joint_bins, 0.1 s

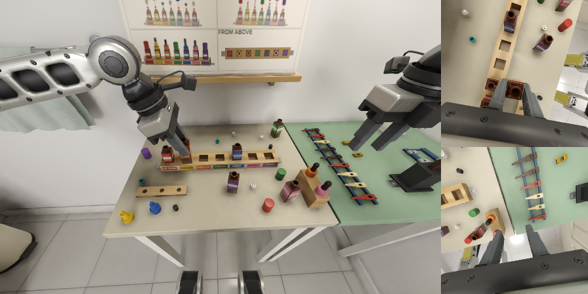R joints 102 75 -81 119 -77 106 -134, 349 -319 173, 0 0 -100, 0 -100 0, 42. L joints 95 46 -85 117 102 -77 -13, 388 91 129, 3 -33 -94, -99 -10 0, 28. Torso joints 368. Base. Head 0 45. Camera 121 0 393, 71 0 -71, 0 -100 0

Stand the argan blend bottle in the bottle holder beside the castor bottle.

128 128 128 128 128 128 128 97 123 119 126 114 125 131 120 1 128 128 128 128 128 128
